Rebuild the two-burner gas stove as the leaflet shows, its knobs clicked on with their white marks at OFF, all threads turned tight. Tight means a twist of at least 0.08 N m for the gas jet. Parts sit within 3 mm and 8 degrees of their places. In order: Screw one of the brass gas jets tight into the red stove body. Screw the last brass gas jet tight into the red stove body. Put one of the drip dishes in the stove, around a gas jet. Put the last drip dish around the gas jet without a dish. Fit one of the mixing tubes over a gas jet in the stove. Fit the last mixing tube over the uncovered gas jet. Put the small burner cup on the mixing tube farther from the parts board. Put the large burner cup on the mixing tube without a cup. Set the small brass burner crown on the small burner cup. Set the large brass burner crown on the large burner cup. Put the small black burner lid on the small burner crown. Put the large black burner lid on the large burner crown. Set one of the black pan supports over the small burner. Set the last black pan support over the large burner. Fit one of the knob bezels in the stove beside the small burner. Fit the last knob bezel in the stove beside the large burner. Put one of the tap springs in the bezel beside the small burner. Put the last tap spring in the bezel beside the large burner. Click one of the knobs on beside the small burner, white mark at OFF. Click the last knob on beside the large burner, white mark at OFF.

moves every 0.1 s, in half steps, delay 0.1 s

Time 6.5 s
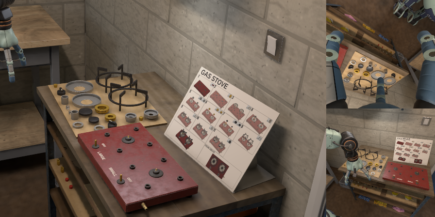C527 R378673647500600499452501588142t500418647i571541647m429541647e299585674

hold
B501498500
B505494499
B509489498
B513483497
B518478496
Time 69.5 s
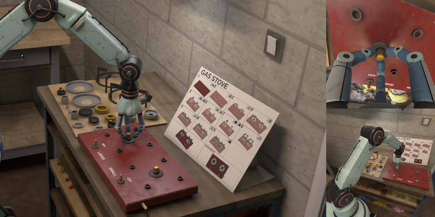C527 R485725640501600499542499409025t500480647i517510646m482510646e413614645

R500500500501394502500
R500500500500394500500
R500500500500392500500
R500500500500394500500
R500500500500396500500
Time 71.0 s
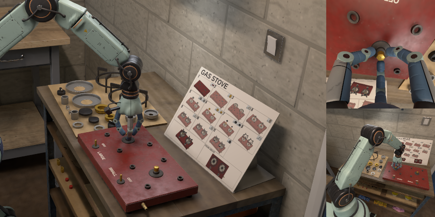C527 R485725640500600499473501596025t500480647i517510646m482510646e413614645

hold
hold
R500500500500502500500t500506500i497498501m504498501
R500500500500504500500
R500500500500508500500t500506500i496498500m505497500
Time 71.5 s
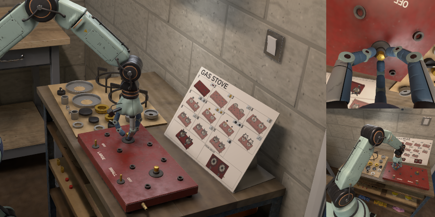C527 R485725640500600499471501596019t500484647i516509647m484509647e413614645

R500500500500510500500t500506500i495497500m506496500
R500500500500522500500t500501500i495497500m505497500
R500500500500540500500t500500499i495497500m501499499
R500502500500566500500t500506497i495497497m506496496
R500502500500590500500t500511495i490495493m511493493
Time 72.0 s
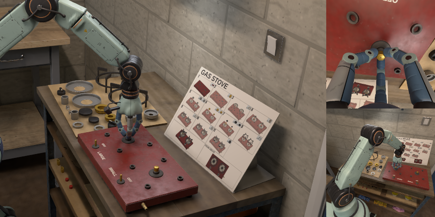C527 R485725640500600499504501600012t500486647i513506648m488508647e413614645

R500500500500600500500t500514494i486493491m515490491
R500500500500602500500m514490492
R501498502500602500500i486494492
R501498502500602500500
R500498500500604500500t500512494
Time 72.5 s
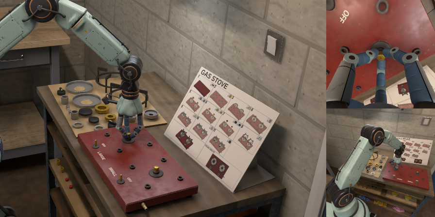C527 R485726640500600499585500553010t500487647i512506646m489507647e413614645

R500498500499602498500
R503498500499602498500
R503498500502600499500
R502498499502602499500m513489491
R502498499500602500500
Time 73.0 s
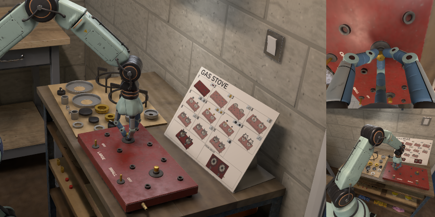C527 R485726640500600499591500460010t500487647i512506646m489507647e413614645

R502498499500602500500
R502498499499600498500
R502498499499602498500
R502498499502604499500
R502498499502602499500
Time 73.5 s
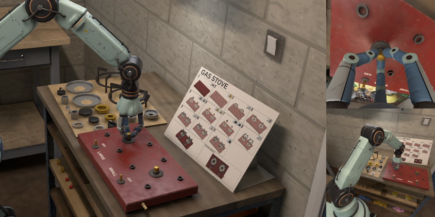C527 R485726640500600500517499402010t500487647i512506646m488507647e413614645

R500498500500602500500
R500498500500602500500i487495493
R502498499500602500500
R500498500500602500500
R500498500500604500500
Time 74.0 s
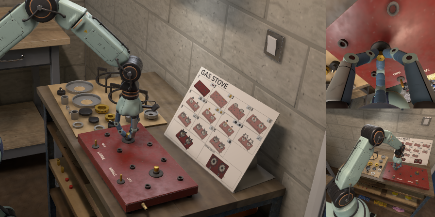C527 R485726640500600500428500430010t500488647i511507646m488507647e413614645

R500498500500602500500
R500498500500594500500
R500498500498558501500
hold
R500498500500502500500
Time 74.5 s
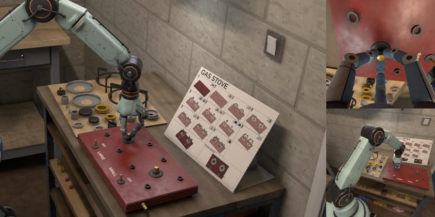C527 R485726640500600499401500488010t500488647i511507646m488507647e414614645

hold
Rt500509496i490495495m511492494
R500498500500498500500t500503499i497498499m504497498
R500498500500494500500t500499500i501500500m499501500
R500498500500476500500t500497500i503501500m497501500
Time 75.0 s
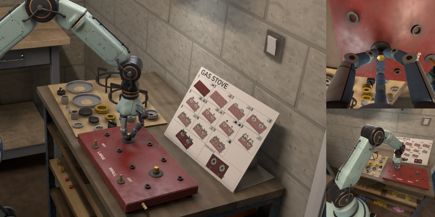C527 R485726640500600500401500486013t500487647i512508647m487507648e413614645

R500500500500454500500t500495499i504502499m496502499
R500500500500428500500t500493499i507503499m495503499
R500500500500408500500t500495500i504502500
R500500500500400500500m498501500
R500500500500396500500
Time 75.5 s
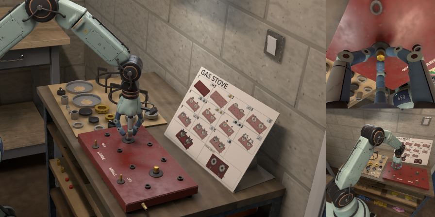C527 R485725640500600499434500425026t500479647i518510646m482510647e413614645

R500500500500398500500
R500500500500398500500
R499500498500398500500
R499500498500396500500
R500500500500398500500
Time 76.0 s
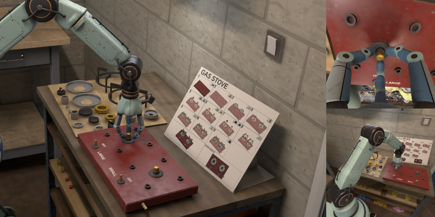C527 R485725640500600499526499403026t500479647i518511646m482510647e413614645

R500500500500398500500
R500500500500396500500
R500500500500396500500
R500500500500398500500
R500500500500396500500
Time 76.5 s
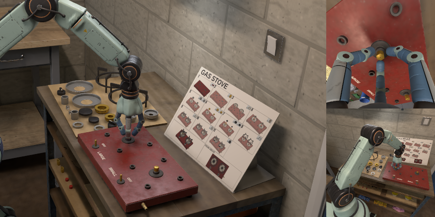C527 R485725640501600499595499467026t500479647i518511646m482510647e413614645

R500500500498396501500
R500500500498396501500
R500502500500396500500
R500500500500398500500
R500500500500398500500
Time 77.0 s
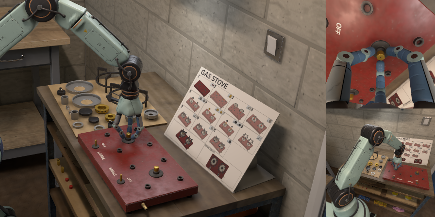C527 R485726640501600499579500561026t500479647i518511646m482510647e413614645

R501500502500398500500
R500500500498398501500
R500500500498398501500
R500500500500398500500
R500500500500398500500
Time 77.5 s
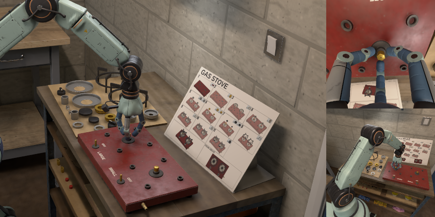C527 R485726640500600499493501600026t500479647i518511646m482510647e413614645

R500500500500396500500
R500500500500404500500
R500500500500440500500
R500500500500478500500
hold
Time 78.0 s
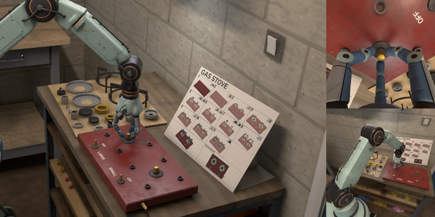C527 R485726640500600499433501574026t500479647i518511646m482510647e413614645

hold
R500500500500502500500t500506500i496498500m505498500
R500500500500504500500
R500500500500508500500t500506500i496498500m505498500
R500500500500512500500t500506500i496498500m505497500
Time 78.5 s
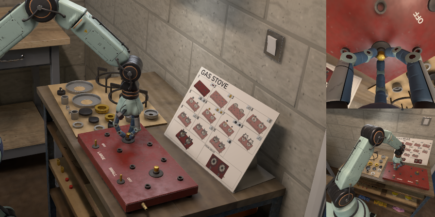C527 R485726640500600499436501576016t500485647i515509646m486508647e413614645

R500500500500522500500t500506500i496498500m505497500
R500500500500538500500t500501499i496497500m501499499
R498500501500566500500t500504497i496498498m505497497
R498500501500592500500t500509495i491495494m509493494
R500500500500602500500t500512494i487494492m513491492
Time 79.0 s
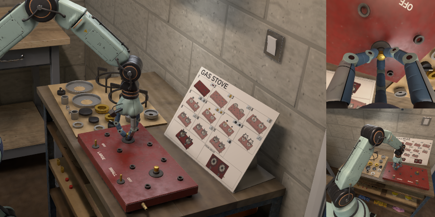C527 R485726640500600499481501598012t500487647i513507647m488507647e413614645

R500500500500602500500t500513494i487494492m514491492
R500498500500604500500i487494493
R500498500500604500500m513491492
R500498500500604500500t500512494
R501498502500604500500
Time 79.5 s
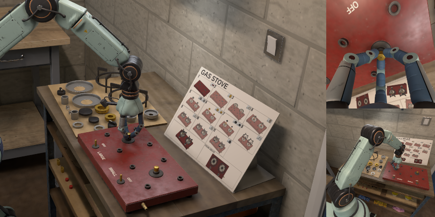C527 R485726640500600499570501571010t500488647i512507646m489507646e413614645

R501498502502606499500
R501498502502604499500
R501498502500602500500
R501498502500602500500
R503498500499602498500
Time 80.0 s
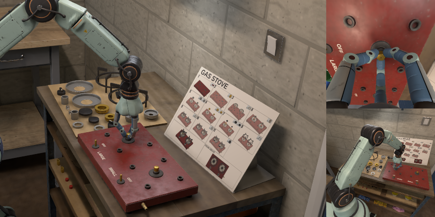C527 R485726640500600499598500481010t500488647i512507646m489507646e413614645

R503498500499604498500
R503498500502602499500
R503498500502604499500
R502498499500602500500
R502498499500602500500
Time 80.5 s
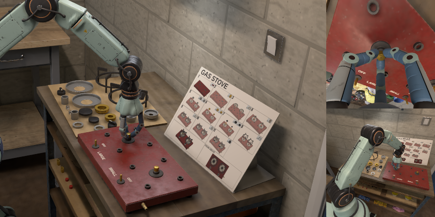C527 R485726640500600499538500407010t500488647i512507646m489507646e413614645

R502498499499604498500
R502498499499604498500
R502498499500602500500
R502498499500602500500
R502498499499604498500
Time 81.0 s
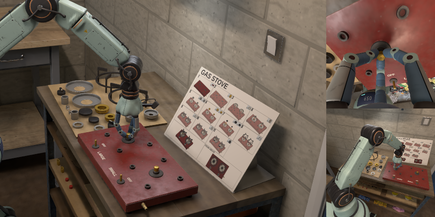C527 R485726640500600499444499417010t500488647i512507646m489507646e414614645

R500498497499602498500
R500498497500602500500
R500498497500596500500
R499498498500560500500
hold
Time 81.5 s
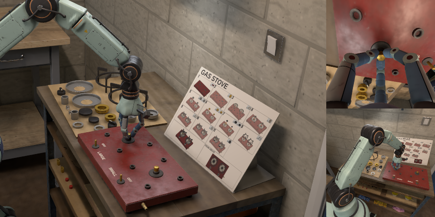C527 R485726640500600499401500487010t500488647i512507646m488507646e413614645

hold
hold
R499498498500498500500t500506498i494497497m506495497
R499498498500492500500t500501500i499500500m501500500
R500498500500476500500t500498500i502501500m498501500
R500500500500454500500t500496499i504502499m497502499
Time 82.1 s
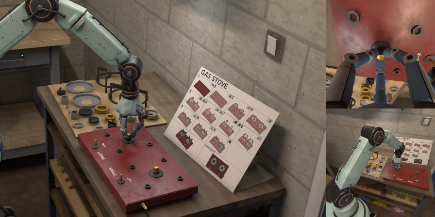C527 R485726640500600499402500480014t500486648i513508647m487507647e413614645

R500500500500428500500t500493499i506503500m495503499
R500500500500408500500
R500500500500398500500i502501501
R500500500500396500500t500499500m499501500
R500500500500396500500
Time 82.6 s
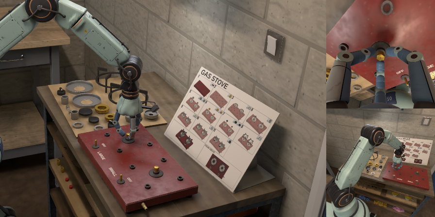C527 R485726640500600499450500413026t500479647i518510647m482510646e413614645

R500500500500396500500
R500500500500396500500
R500500500500396500500
R500500500500396500500
R500500500500396500500
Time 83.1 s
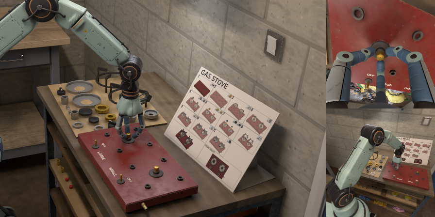C527 R485726640501600499546499411025t500479647i518510647m482510646e413614645

R500500500500398500500
R500500500500396500500
R500500500498396501500
R500500500498394501500
R500500500500396500500
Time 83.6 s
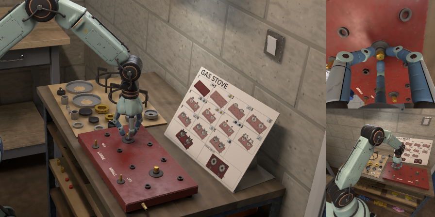C527 R485726640500600499599500490025t500479647i518510647m482510646e413614645

R500500500500396500500
R500500500500398500500
R500500500500396500500
R500500500498396501500
R500500500498398501500
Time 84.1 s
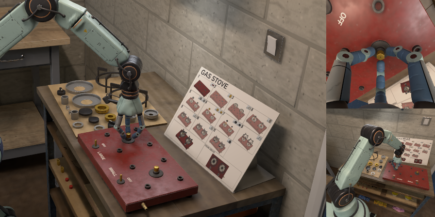C527 R485725640501600499564500577025t500479647i518510647m482510646e413614645

R500500500500396500500
R500500500500396500500
R500500500500396500500
R500500500500396500500
R500500500500396500500
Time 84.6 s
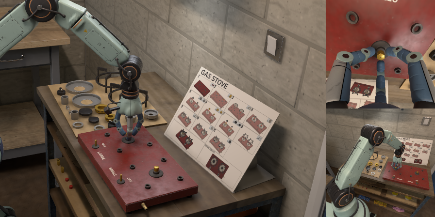C527 R485726640501600499471501596025t500479647i518510647m482510646e413614645

R500500500500402500500
R500500500500440500500
hold
hold
hold
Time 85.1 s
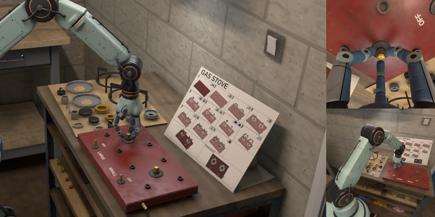C527 R485726640500600500430501572025t500479647i518510647m482510646e413614645

Rt500505500i495497500m504498500
R500500500500504500500
R500500500500508500500t500505500i495497500m504498500
R500500500500510500500t500505500i495497500m504498500
R500500500500522500500t500505500i499499499m504498500
R500500500500540500500t500503500m504498500
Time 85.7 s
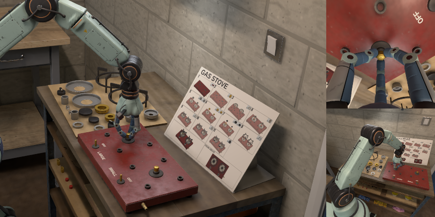C527 R485725640501600500438501579013t500486647i513507648m487508647e413614645

R500500500500568500500t500502499i495497498m502498499
R500500500500592500500t500506497i489495496m506495496
R500500500500602500500t500509495i486493493m509493494
R500500500500604500500t500510494i485493492m510493493
R500500500500604500500t500511495i484493492m511492493
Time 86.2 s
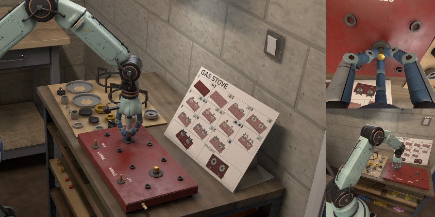C527 R485726640501600499517501599011t500487646i512506647m489507646e413614645

R500500500500604500500t500511495i484493492m512492493
R500500500500602500500i484493491
R500500500500604500500t500511494
R503500500500606500500
R503500500500604500500
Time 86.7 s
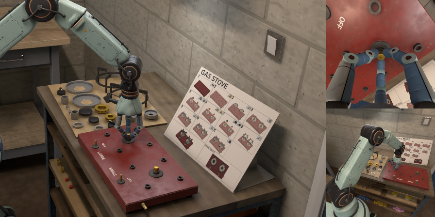C527 R485726640500600499592500540010t500487647i512506647m489507646e413614645

R502500499502602499500
R502500499502604499500
R500498500500604500500
R502498499500604500500
R502500499500604500500
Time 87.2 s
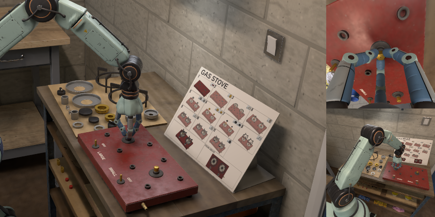C527 R485726640500600500584500446010t500487646i511506647m488506646e413614645

R502500499500606500500
R500498500499604498500i486493492
R500498500499606498500
R502500499500604500500
R502498499500604500500
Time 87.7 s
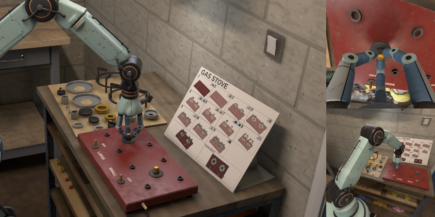C527 R485726640500600499500499400010t500487646i511506647m488506646e413614645

R500498500500604500500
R500498500500604500500
R500498500500604500500
R500498500499602498500
R500498500499604498500
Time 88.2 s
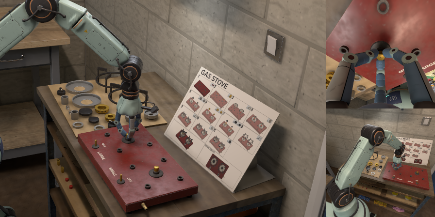C527 R485726640500600499417500445010t500487646i511506647m488507646e413614645

R500498500500598500500
R500498500500560500500
hold
R500498500t500509496i488493494m511494494
Rt500508496i490495495m509495495
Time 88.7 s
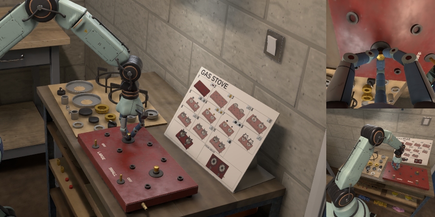C527 R485726640500600499401500489011t500487646i512507647m488507646e413614645

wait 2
Rt500504498i495497497m505497497
R500500500500494500500t500500501i500499500m501500500
R500500500500476500500t500498500i502501500m498501500
R500500500500454500500t500496500i503502500m497502500
R500500500500428500500t500494499i506503499m495503499
R500500500500408500500m495503500
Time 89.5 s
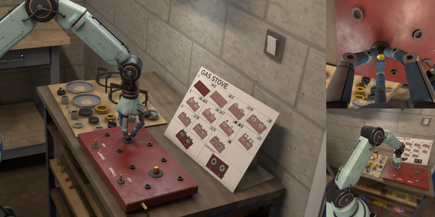C527 R485726640500600499407500464017t500484647i514508647m486509646e413614645

R500500500500398500500t500497500i503502500m497501501
R499500498500396500500
R499500498501398502500
R500500500501398502500m501500500
R500500500500398500500
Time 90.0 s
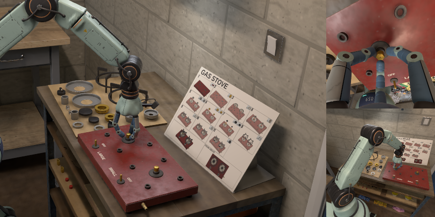C527 R485726640500600499477500403026t500480647i518511647m482510647e413614645

R500500500500396500500
R500500500500394500500
R500500500500398500500
R500500500500398500500
R500500500500396500500
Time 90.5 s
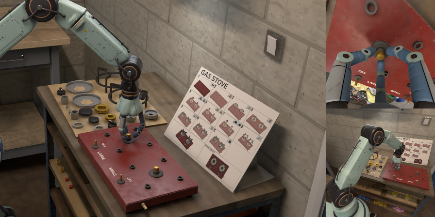C527 R485726640500600499569499427026t500480647i518511647m482510647e413614645

R500500500500398500500
R500500500500396500500
R500500500500398500500
R500500500498396501500
R500500500498398501500
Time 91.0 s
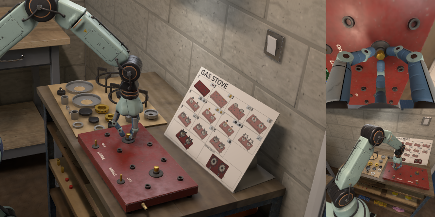C527 R485726640501600499598499517026t500480647i518511647m482510647e413614645

R501500502500398500500
R500500500500396500500
R500500500500396500500
R500500500500398500500
R500500500500398500500
